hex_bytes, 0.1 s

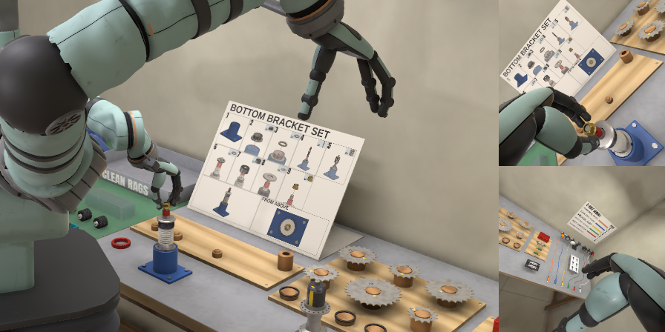R 123 270 942, 0 100 0, 91 0 41, 81, tips 13 -10 103, 18 89 104, 3 90 105. L -143 692 1631, 0 100 -2, -66 -1 -75, 22, tips 13 -22 104, 19 -56 105, 5 -57 106. Base. Camera 858, 2 35 94, 100 -5 0

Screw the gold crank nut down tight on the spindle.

7FE80680280080080000080080080080080080080080080080F7FA7F880480566EB92800800800800800800800800800800800800
